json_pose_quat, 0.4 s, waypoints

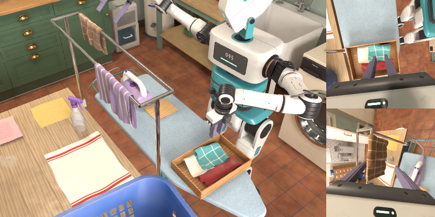R 464 -538 1356, 71 -6 -70, -70 6 -72, 109. L 430 195 1057, -8 -17 -98, -99 8 7, 30. Base. Camera 1276 843 2102, -49 -58 -66, -76 65 -1
{"right": {"position": [0.464, -0.538, 1.356], "rotation": [0.262, -0.623, 0.679, -0.286], "gripper": 0.109}, "left": {"position": [0.430, 0.195, 1.057], "rotation": [0.088, 0.677, -0.730, 0.033], "gripper": 0.030}, "base": [0.000, 0.000, 0.000]}

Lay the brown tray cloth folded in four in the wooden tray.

{"right": {"position": [0.487, -0.539, 1.353], "rotation": [0.248, -0.629, 0.686, -0.269], "gripper": 0.114}, "left": {"position": [0.430, 0.191, 1.077], "rotation": [0.141, 0.668, -0.725, 0.091], "gripper": 0.037}}
